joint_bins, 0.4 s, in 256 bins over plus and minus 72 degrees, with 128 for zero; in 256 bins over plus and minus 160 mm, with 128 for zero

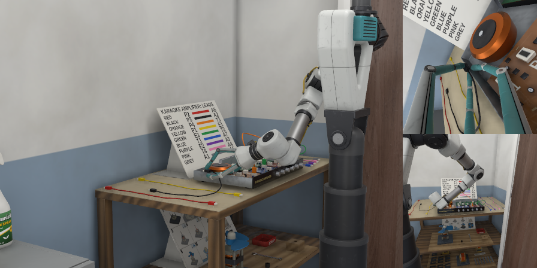R joints 59 42 -125 107 -28 -74 -54, 566 -141 882, 89 1 -46, -46 0 -89, 15, tips 0 -21 200, 8 5 200, -10 5 200. Torso joints 495. Base. Camera -606 1649 1345, 55 -82 -15, -83 -56 0

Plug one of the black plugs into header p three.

128 128 128 128 128 128 128 0 128 132 127 122 124 126 135 125 126 128 128 128 128
